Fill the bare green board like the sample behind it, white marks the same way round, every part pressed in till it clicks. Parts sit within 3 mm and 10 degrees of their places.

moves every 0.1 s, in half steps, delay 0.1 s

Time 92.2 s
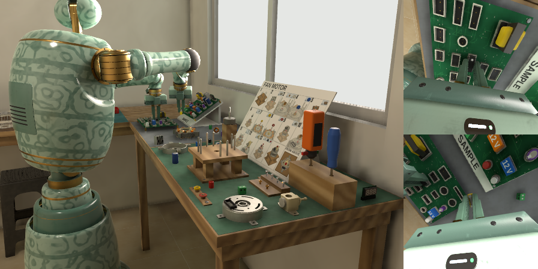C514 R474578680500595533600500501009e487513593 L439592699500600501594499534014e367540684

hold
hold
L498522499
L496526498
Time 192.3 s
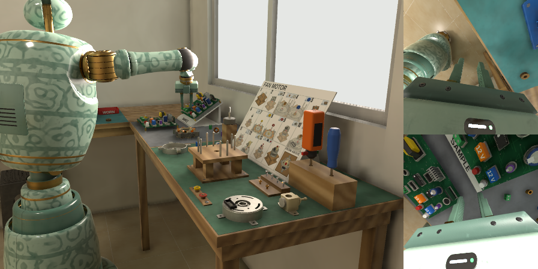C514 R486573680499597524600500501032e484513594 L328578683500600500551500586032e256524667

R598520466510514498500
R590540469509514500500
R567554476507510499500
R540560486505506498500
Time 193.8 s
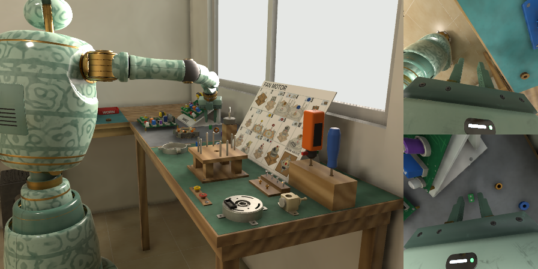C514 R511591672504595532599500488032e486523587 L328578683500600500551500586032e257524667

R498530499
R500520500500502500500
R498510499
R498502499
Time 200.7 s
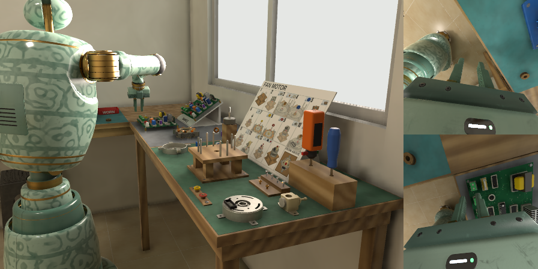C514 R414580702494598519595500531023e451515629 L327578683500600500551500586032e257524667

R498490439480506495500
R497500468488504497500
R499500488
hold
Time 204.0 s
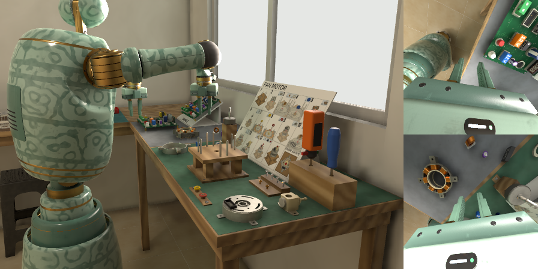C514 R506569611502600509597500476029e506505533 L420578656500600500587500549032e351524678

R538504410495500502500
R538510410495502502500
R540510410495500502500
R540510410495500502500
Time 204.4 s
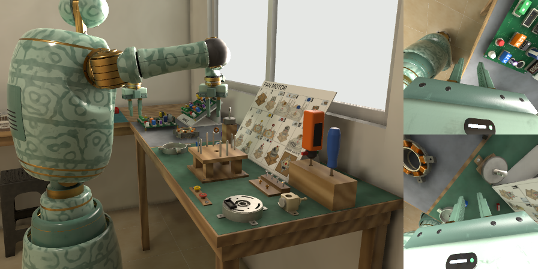C514 R513569594501600506597500476029e510505519 L420578656500600500587500549032e351524678

R539514412496500500500
R538522414496500500500
R536534419495500502500
R532548427495502502500
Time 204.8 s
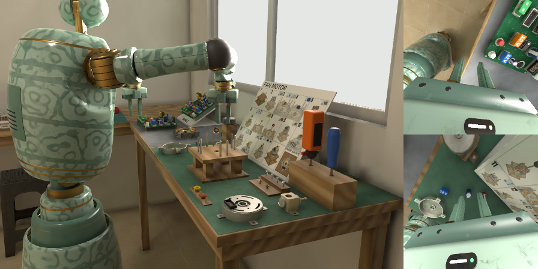C514 R523574573501600503597500476029e511507500 L420578656500600500587500549032e351524678

R521560446
R514562465498500499500
R507554481
R502540492
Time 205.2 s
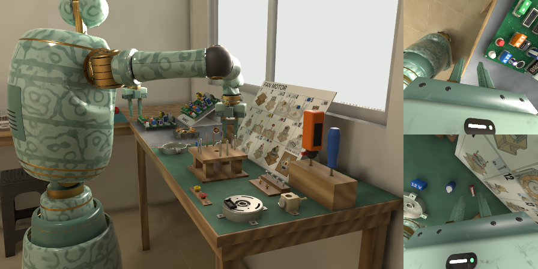C514 R527587562500600500597500475029e510513495 L420578656500600500587500549032e351524678

R501520498
hold
hold
hold
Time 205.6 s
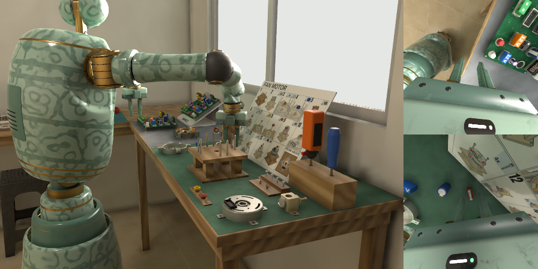C514 R528591562500600500597500475029e511515495 L420578656500600500587500549032e351524678

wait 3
R497516501
R497532501500502500500
R500530500
R500520500
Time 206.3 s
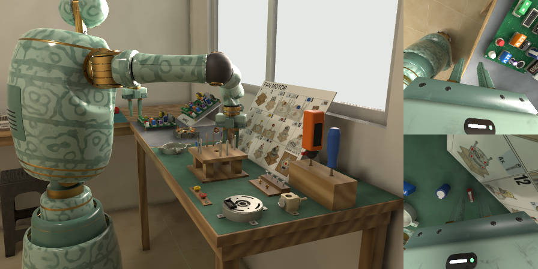C514 R528595562500600500597500474029e511517496 L420578656500600500587500549032e351524678

R498510499
hold
hold
R498500499500500500471
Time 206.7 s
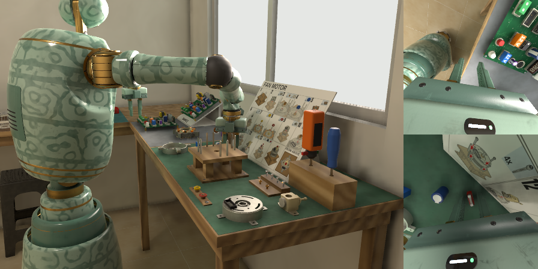C514 R527597562500600500597500474029e511518496 L420578656500600500587500549032e351524678

hold
R500498500
hold
R497496501
R489480504
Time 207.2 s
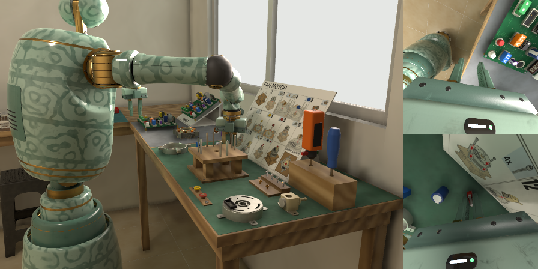C514 R527597562500600500597500474010e511518496 L420578656500600500587500549032e351524678

R480462506
R465452512
R453450515
R447450519
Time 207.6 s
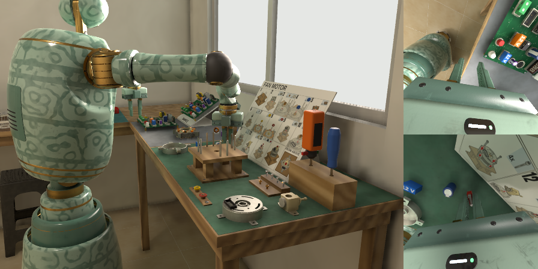C514 R522589564500600500597500474010e511513496 L420578656500600500587500549032e351524678

R445452518
R452460517
R463470513
R479486508
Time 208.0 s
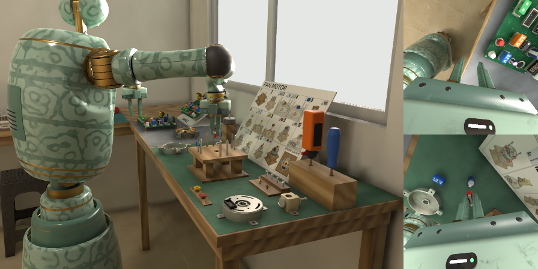C514 R511580568500600500597500474010e511510498 L420578656500600500587500549032e351524678

hold
hold
R501498498
hold
B501501506
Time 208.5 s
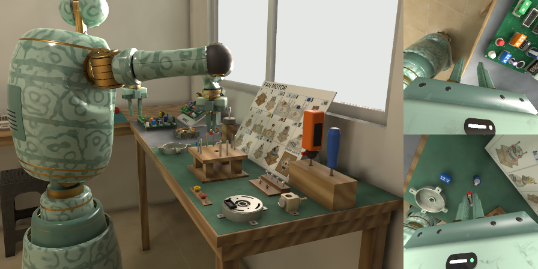C514 R509579569500600500597500474010e511509498 L420578656500600500587500549032e351524678

B503504517
B506507529
B508510540
B509512551
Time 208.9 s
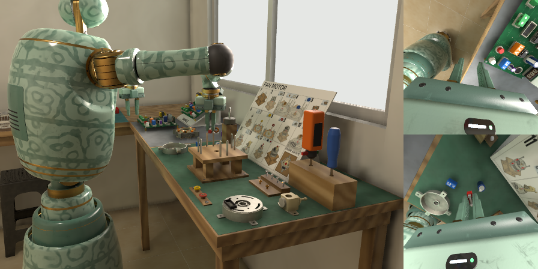C514 R507579580500600500598500481010e513509513 L412578661500600500584500555032e339524679

B510514559
B512515566
B513517571
B514518575
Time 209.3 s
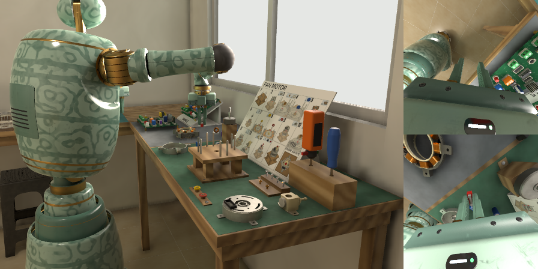C514 R497579612500600500600500499010e515509549 L388578674500600500572500569032e312524677

B514518576
B513518576
B513518573
B512516568
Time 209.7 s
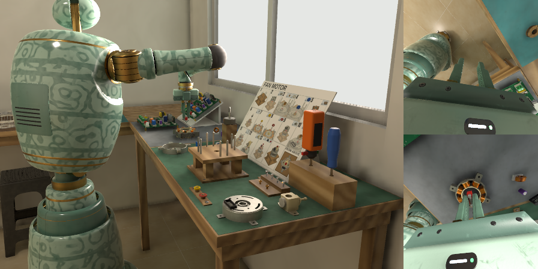C514 R476579648500600500597500522010e508509590 L356578683500600500554500584032e281524669

B511514562
B510513554
B508511544
B506508533
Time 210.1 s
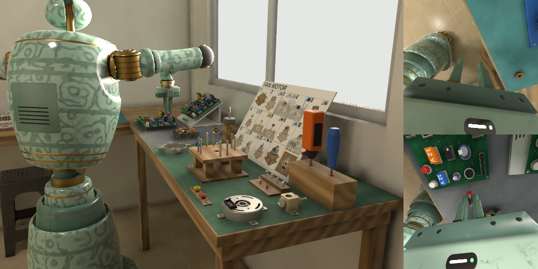C514 R454579671500600500592500540010e497509619 L329578685500600500538500592032e260524658

B504505522
B502502510
R501500498
hold
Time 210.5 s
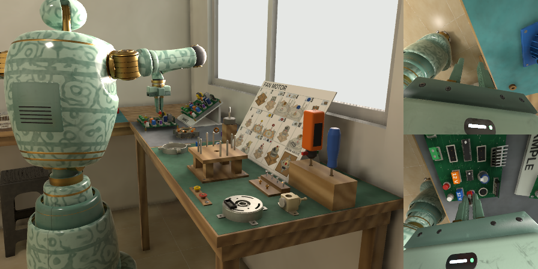C514 R446579678500600500589500545010e494509625 L321578684500600500533500594032e255524655

hold
hold
R491500520500502500500
R481504544500504500500
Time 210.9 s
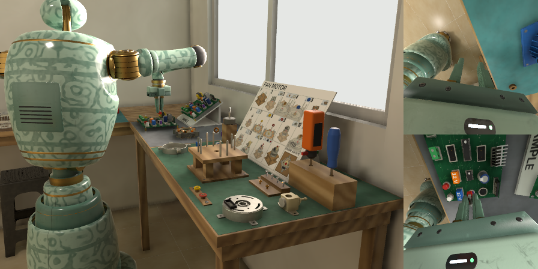C514 R446579678500600500590500544010e493510627 L321578684500600500533500594032e255524655

R471506562500504500500
R467506571500504500500
R468506573503506499500
R467504575503506499500
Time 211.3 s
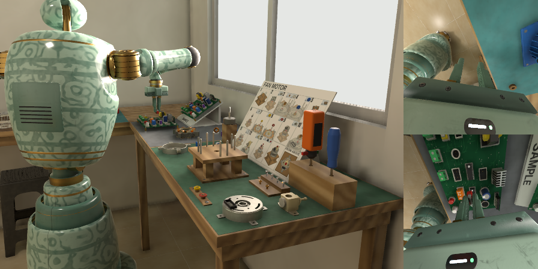C514 R440580692500600499591500541010e482511639 L321578684500600500533500594032e255524655

R466506577502506501500
R467510575502506501500
R469516571
R471520566503504499500
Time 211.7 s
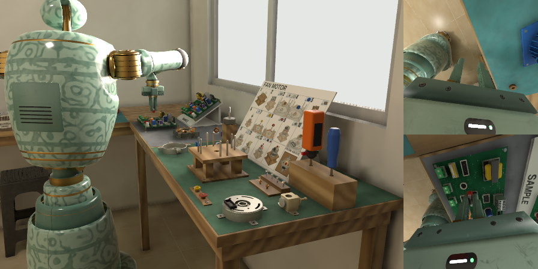C514 R433582709500600499593501537010e467514649 L321578684500600500533500594032e255524655

R480522548503504499500
R489522528
R497514512
hold
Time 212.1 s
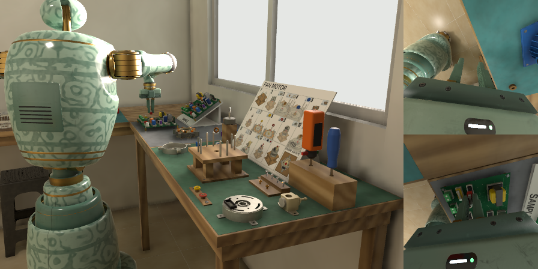C514 R429587718500600500594500535010e459517653 L321578684500600500533500594032e255524655

hold
hold
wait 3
R499510502500502500500
R498520504
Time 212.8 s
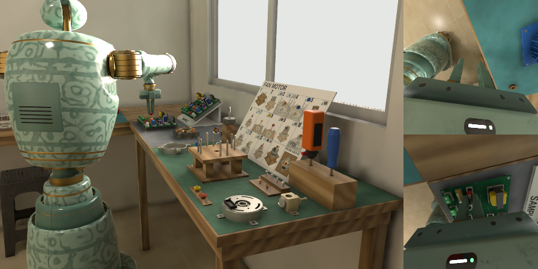C514 R429588718500600500594500535010e458519654 L321578684500600500533500594032e255524655

R498522499
R501518494
R503516495
R501518498
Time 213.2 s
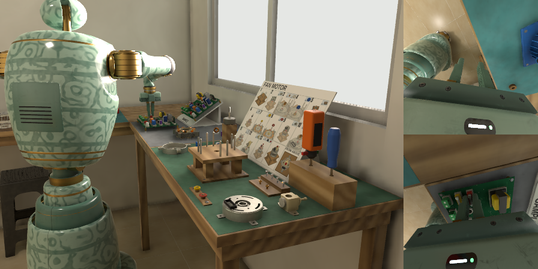C514 R429592718500600501594500534010e458521654 L321578684500600500533500594032e255524655

hold
R501512498
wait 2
R501520498
R499526497
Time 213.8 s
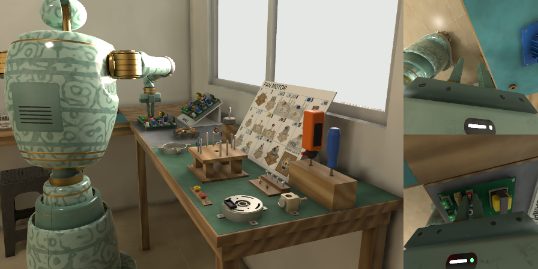C514 R429592718500600500594500534010e457521654 L321578684500600500533500594032e255524655

R499528497
R499526497
R501512498
R500498500
